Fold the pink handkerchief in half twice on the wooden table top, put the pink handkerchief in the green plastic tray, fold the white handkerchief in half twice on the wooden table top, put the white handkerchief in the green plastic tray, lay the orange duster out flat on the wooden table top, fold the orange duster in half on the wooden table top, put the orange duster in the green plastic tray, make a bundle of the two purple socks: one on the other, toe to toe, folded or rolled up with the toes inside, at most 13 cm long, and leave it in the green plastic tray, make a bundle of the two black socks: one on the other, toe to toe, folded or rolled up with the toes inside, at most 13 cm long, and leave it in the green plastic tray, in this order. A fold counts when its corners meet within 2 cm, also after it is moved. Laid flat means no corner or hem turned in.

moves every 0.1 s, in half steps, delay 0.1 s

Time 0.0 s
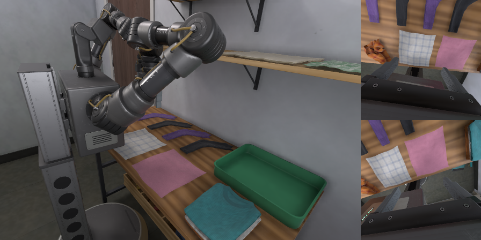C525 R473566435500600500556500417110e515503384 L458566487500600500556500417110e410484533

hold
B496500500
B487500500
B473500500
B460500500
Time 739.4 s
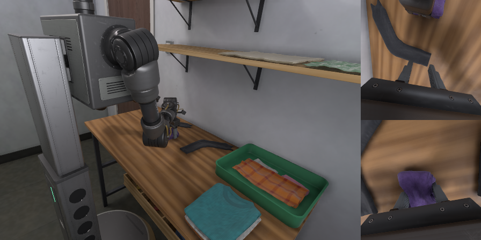C525 R494645508508599507566500425050e479601428 L461623531518597516428525436040e383597524

hold
R500500500500500500497
hold
hold
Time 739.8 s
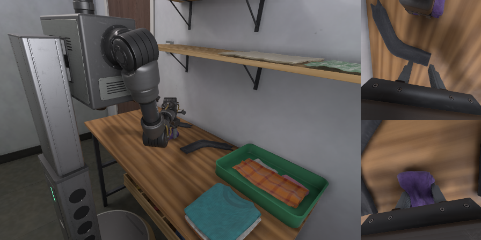C525 R494645508508599507566500425044e479601428 L461623531518597516428525436040e383597524

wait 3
R500500500500500500503
hold
hold
R500500498500500500497
hold
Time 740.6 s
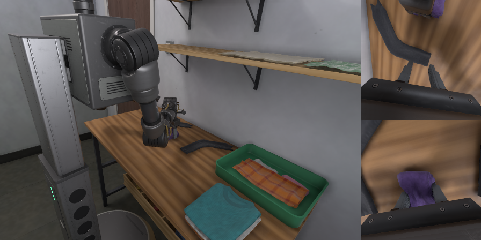C525 R494645508508599507566500425047e479601428 L461623531518597516428525436040e383597524

hold
R500500500
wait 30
R500500500500500500497
hold
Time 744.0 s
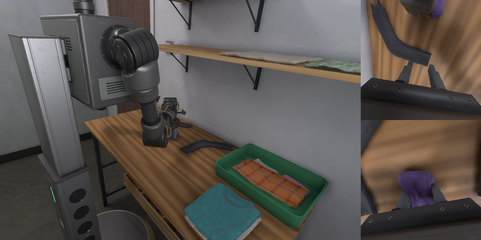C525 R494645508508599507566500425044e479601428 L461623531518597516428525436040e383597524

hold
R500500500500500500497
hold
R500500500500500500497
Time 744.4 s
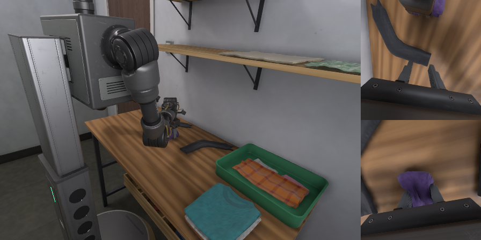C525 R494645508508599507566500425039e479601428 L461623531518597516428525436040e383597524

hold
R500500500500500500497
hold
R500500500500500500497
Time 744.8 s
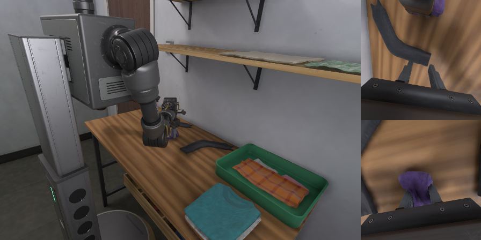C525 R494645508508599507566500425033e479601428 L461623531518597516428525436040e383597524

hold
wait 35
R500492498502498498500
R502482498502498496500
R506472498504500496500
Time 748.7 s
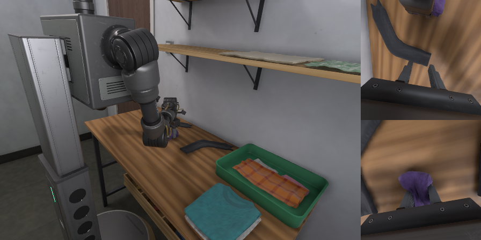C525 R494645508508599507566500425031e479601428 L461623531518597516428525436040e383597524

R508466499504500494500
R508464497504500494500
R508466497504500494500
R506470498504500494500
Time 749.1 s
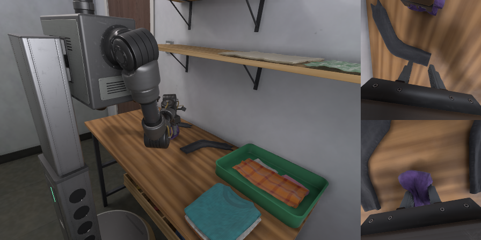C525 R496639507512599510567500425030e481601426 L461623531518597516428525436040e383597524

R504476498504500496500
hold
hold
R500500500
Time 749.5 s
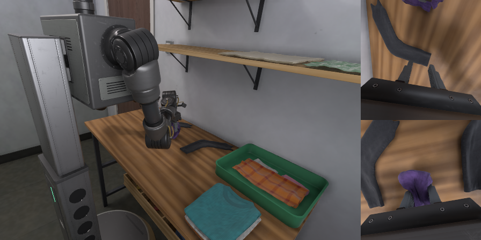C525 R497634507514598513567500425030e482601425 L461623531518597516428525436040e383597524

hold
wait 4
R506482498502500496500
R512464497505500492500
R516454495506500492500
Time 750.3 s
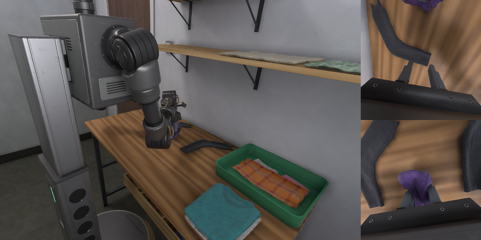C525 R497633507515598513567500425030e483601425 L461623531518597516428525436040e383597524

R518456495508500493500
R522460493508500493500
R529466492507500490500
R535470492505500490500
